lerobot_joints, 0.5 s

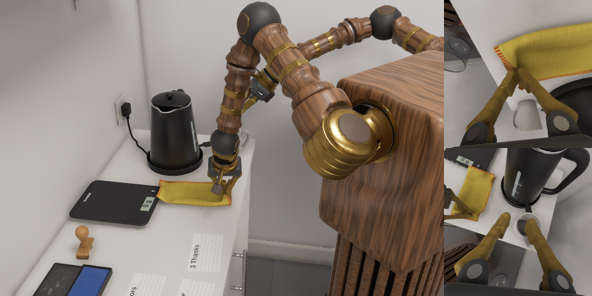R joints 104 14 68 91 78 34 -144, 549 84 916, 40 53 -75, 79 -61 0, 29. L joints 122 -9 -8 119 125 -26 26, 431 209 756, 28 -20 -94, 57 82 0, 0. Torso joints 334. Camera -389 796 1503, 70 -49 -52, -58 -82 0
{"right_j1.pos": 103.9, "right_j2.pos": 13.7, "right_j3.pos": 67.8, "right_j4.pos": 91.1, "right_j5.pos": 78.4, "right_j6.pos": 33.8, "right_j7.pos": -143.8, "right_grip.pos": 29, "left_j1.pos": 122.2, "left_j2.pos": -8.8, "left_j3.pos": -8.1, "left_j4.pos": 119.1, "left_j5.pos": 125.2, "left_j6.pos": -26.4, "left_j7.pos": 25.6, "left_grip.pos": 0, "t1.pos": 334.4}

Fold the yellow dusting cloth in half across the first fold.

{"right_j1.pos": 103.9, "right_j2.pos": 13.7, "right_j3.pos": 67.8, "right_j4.pos": 91.1, "right_j5.pos": 78.3, "right_j6.pos": 33.8, "right_j7.pos": -143.8, "right_grip.pos": 29, "left_j1.pos": 123.0, "left_j2.pos": -12.4, "left_j3.pos": -7.7, "left_j4.pos": 121.1, "left_j5.pos": 128.9, "left_j6.pos": -27.7, "left_j7.pos": 24.9, "left_grip.pos": 37, "t1.pos": 334.4}
